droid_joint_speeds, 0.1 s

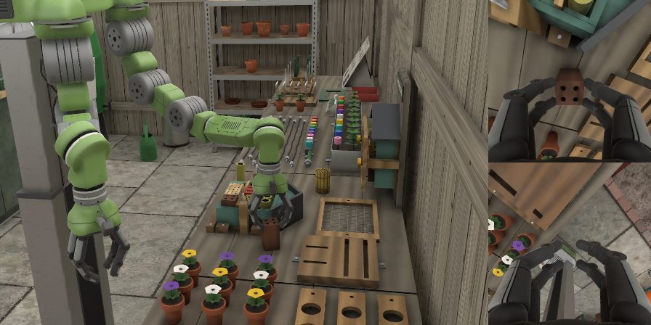R joints 61 -13 90 36 122 146 -164, 293 -574 208, 1 1 -100, -71 -70 -1, 20, tips 19 -18 147, 18 18 147, -18 18 146, -18 -18 147. L joints -30 27 30 38 141 117 10, 554 -80 81, 0 0 -100, 95 33 0, 40, tips 18 28 146, 18 -28 146, -18 -28 146, -18 28 146. Torso joints 813. Base. Camera 753 -1432 771, -18 92 -35, 98 18 -3

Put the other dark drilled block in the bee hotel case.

[0.00, 0.00, 0.00, 0.00, 0.00, 0.00, 0.00, 0.84, 0.000, 0.000, 0.000, 0.000, 0.000, 0.000, 0.000, 0.000, 0.000, 0.000, 0.000, 0.000, 0.00, -0.05, 0.17, 0.02, -0.12, 0.21, -0.12, 0.80, 0.000, 0.000, 0.000, 0.000, 0.000, 0.000, 0.000, 0.000, 0.000, 0.000, 0.000, 0.000, 0.000, 0.000, 0.000, 0.00]
